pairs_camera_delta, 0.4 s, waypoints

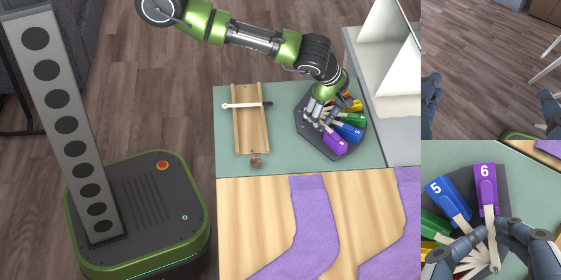R 282 -45 1350, -1 73 68, -88 32 -35, 7, tips 0 -12 145, 12 12 146, -12 12 146. L -185 -649 1765, 65 21 73, 51 59 -63, 126, tips 0 75 145, 12 -74 147, -12 -74 147. Base. Camera 1780, -7 -70 -71

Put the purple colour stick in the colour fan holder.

R: position x=-1 y=+1 z=+2 rotation rx=+0.0 ry=-0.1 rz=+0.1 grip=-7 thumb thumb_x=+0 thumb_y=+13 thumb_z=-5 index index_x=+0 index_y=-12 index_z=-5 middle middle_x=+0 middle_y=-12 middle_z=-5 | L: position x=+0 y=+0 z=+0 | base forward=+0 left=+0 turn_left=+0.0
